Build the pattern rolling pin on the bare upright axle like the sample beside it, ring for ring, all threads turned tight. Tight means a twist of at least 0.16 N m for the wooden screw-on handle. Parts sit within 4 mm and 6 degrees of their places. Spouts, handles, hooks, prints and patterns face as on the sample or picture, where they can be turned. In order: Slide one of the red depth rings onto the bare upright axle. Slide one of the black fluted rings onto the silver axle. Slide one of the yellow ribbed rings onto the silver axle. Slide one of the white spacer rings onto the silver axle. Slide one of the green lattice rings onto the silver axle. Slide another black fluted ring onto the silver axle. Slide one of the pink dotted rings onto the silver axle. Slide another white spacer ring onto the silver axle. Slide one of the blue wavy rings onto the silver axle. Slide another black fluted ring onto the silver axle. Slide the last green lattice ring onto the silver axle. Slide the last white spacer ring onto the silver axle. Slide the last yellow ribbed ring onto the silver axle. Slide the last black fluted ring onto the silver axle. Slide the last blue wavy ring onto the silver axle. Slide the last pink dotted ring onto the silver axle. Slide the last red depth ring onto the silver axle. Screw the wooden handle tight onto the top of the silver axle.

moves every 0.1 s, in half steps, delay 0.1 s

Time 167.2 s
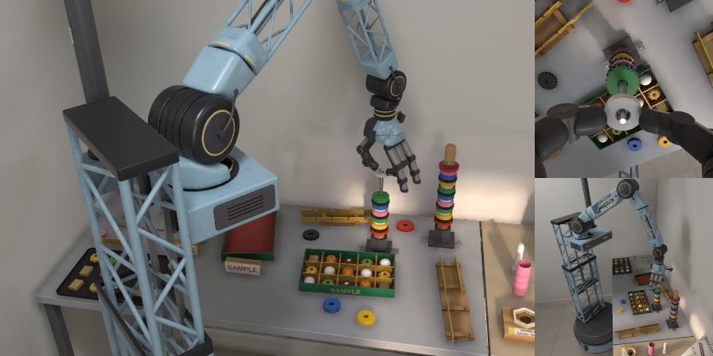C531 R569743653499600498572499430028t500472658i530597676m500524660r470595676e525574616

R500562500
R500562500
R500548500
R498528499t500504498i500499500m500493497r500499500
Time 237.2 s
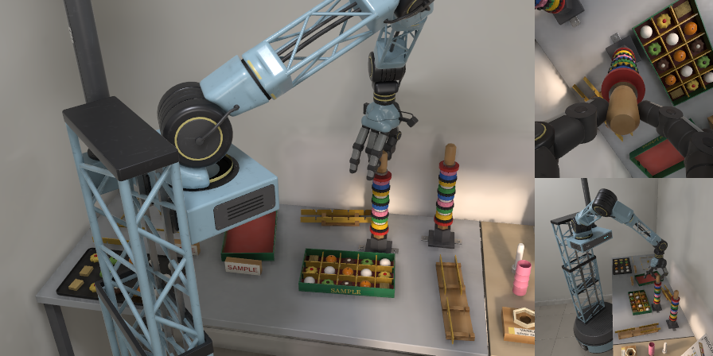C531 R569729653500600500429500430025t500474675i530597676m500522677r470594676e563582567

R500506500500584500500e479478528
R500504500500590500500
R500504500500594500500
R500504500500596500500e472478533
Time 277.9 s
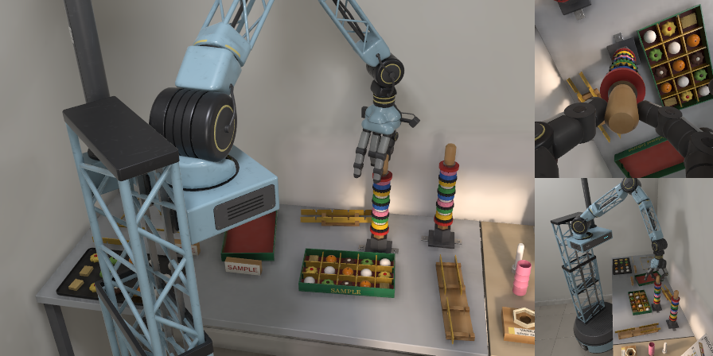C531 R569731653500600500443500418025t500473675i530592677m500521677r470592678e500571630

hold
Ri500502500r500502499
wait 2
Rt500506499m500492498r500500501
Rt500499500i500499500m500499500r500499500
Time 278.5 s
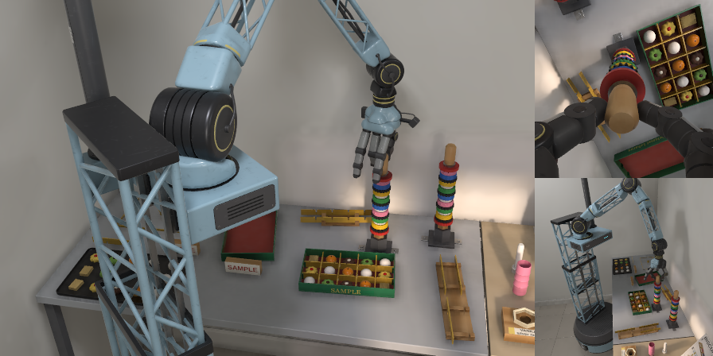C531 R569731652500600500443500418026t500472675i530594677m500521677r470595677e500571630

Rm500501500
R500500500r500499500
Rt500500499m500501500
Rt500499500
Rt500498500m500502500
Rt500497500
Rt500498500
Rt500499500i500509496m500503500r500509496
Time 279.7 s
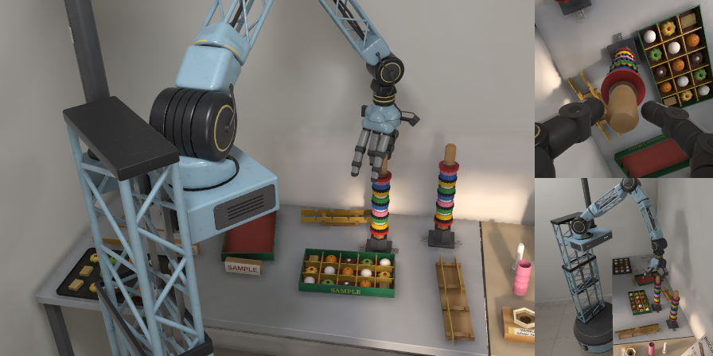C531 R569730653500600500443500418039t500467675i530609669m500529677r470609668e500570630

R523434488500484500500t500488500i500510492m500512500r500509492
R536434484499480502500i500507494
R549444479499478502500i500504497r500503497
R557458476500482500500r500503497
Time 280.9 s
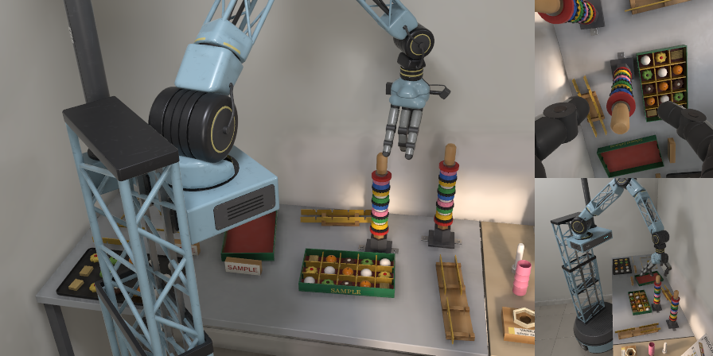C531 R584710645500600500460500408070t500453675i530625657m500546678r470618663e505561619

Rr500505496
Rr500503497
hold
hold
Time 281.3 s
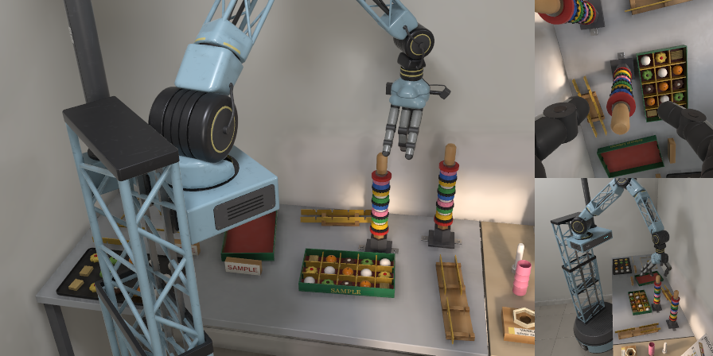C531 R585710645500600500460500408070t500453675i530625657m500546678r470623659e505561619

hold
hold
hold
hold
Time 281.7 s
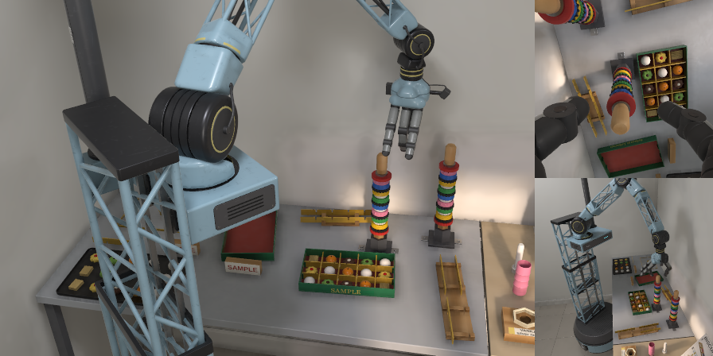C531 R585710645500600500460500408070t500453675i530625657m500546678r470624657e505561619

hold
hold
hold
hold
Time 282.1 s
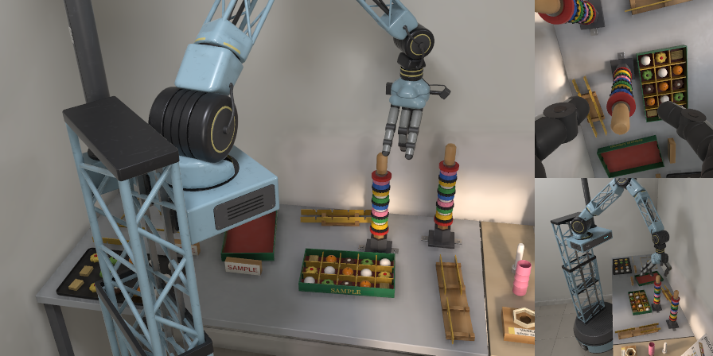C531 R585710645500600500460500408070t500453675i530625657m500546678r470624657e505561619

done
